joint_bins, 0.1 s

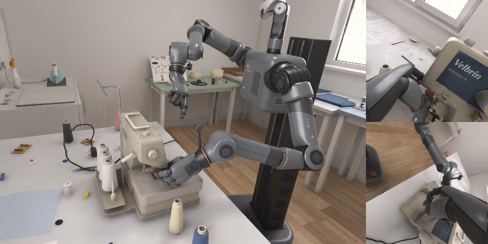R joints 114 33 -92 96 116 -49 -44, 516 144 1000, 41 -12 -91, -42 86 -30, 0, tips 35 77 95, 30 110 121, 6 40 65, -13 38 60. L joints -11 32 8 116 28 -48 88, 571 401 863, 64 -58 -51, -56 -80 21, 6, tips 16 -30 123, 25 -60 125, 6 -45 63, -14 -43 56. Torso joints 595. Base. Camera 605 1051 1312, -14 -91 -38, -99 12 6

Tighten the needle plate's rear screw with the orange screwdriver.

128 128 128 128 128 128 128 0 128 128 128 128 128 128 128 128 128 128 128 128 128 131 129 127 135 129 124 0 128 128 128 128 128 128 128 128 128 128 128 128 128 128 128 128
